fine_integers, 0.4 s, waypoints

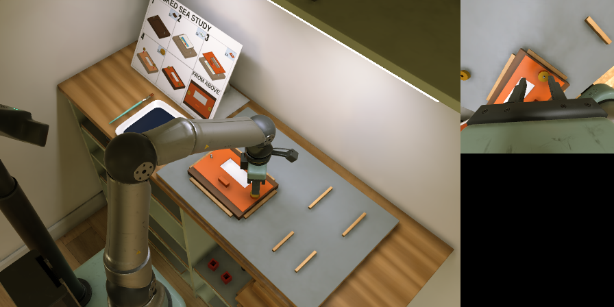R 468 3 87, 0 0 -100, -75 -66 0, 45. Base. Camera -104 -497 1203, 42 44 -79, 73 -69 0
46830,311,8684,-28593,12993,-65,4526,0,0,0

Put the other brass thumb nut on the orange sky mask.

55117,6776,9284,-31252,3147,-43,4526,-7,-3,0
